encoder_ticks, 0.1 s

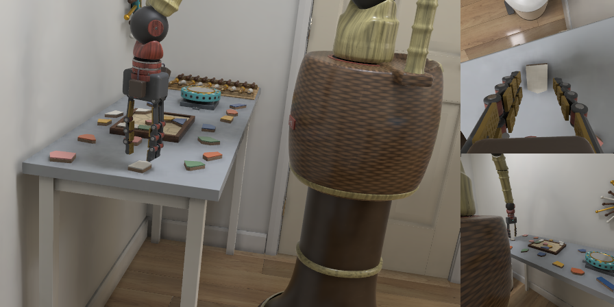R joints -20 44 20 88 -1 27 -41, 604 208 52, 0 -1 -100, 88 -47 1, 49. Torso joints 309. Base. Camera 601 1467 457, -15 -94 -30, -99 13 10
1820,2550,2277,3052,2039,2357,1581,49,309,0,0,2048

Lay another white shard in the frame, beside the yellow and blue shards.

1820,2557,2278,3047,2038,2353,1582,49,309,0,0,2048
